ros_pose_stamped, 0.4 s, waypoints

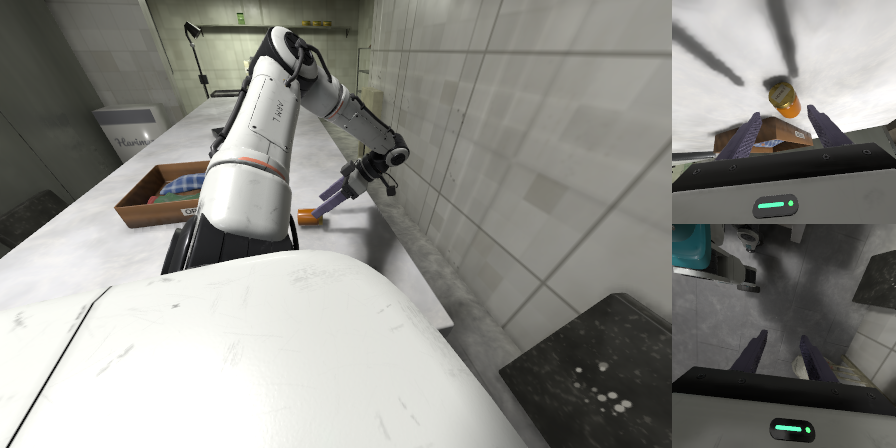R 320 -275 130, 0 0 -100, 100 0 0, 61. L 228 637 72, -65 33 -68, -47 -88 1, 86. Base. Head 72 38. Camera 97 82 442, 24 75 -62, 95 -31 0
right_pose: {position: {x: 0.3201, y: -0.2752, z: 0.1298}, orientation: {x: 0.705, y: 0.709, z: 0.000, w: 0.001}}
right_gripper: {position: 0.0609}
left_pose: {position: {x: 0.2283, y: 0.6367, z: 0.0723}, orientation: {x: -0.890, y: 0.224, z: 0.388, w: 0.089}}
left_gripper: {position: 0.0859}
base: {forward: 0.0000, left: 0.0000, turn_left: 0.000}
head: {pan: 1.257, tilt: 0.663}

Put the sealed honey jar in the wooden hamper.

right_pose: {position: {x: 0.3205, y: -0.2753, z: 0.1295}, orientation: {x: 0.706, y: 0.709, z: -0.001, w: 0.001}}
left_pose: {position: {x: 0.2348, y: 0.6349, z: 0.0609}, orientation: {x: -0.897, y: 0.126, z: 0.419, w: 0.057}}
left_gripper: {position: 0.0829}
